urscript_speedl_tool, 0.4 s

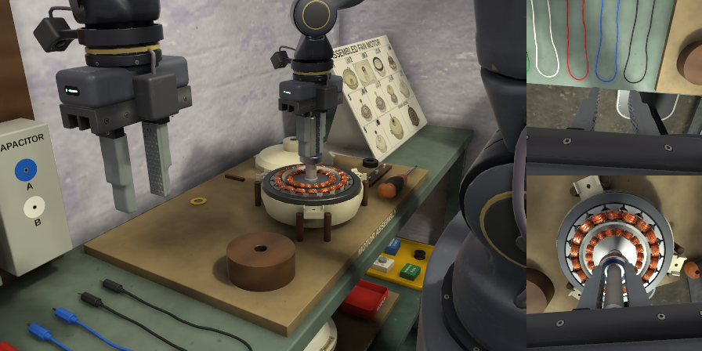R 75 260 789, -1 100 0, 75 0 66, 23. L -121 176 417, 0 100 0, 56 0 83, 34. Base. Camera 405, -1 37 93, 100 3 0

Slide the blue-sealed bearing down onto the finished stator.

speedl(in_tool([-0.001, 0.001, 0.027, 0.00, 0.01, 0.00]), a=5) # right
rq_move(203) # right
speedl(in_tool([-0.002, 0.000, -0.001, 0.00, 0.00, 0.00]), a=5) # left
rq_move(177) # left
set_base([0.000, 0.000, 0.000])
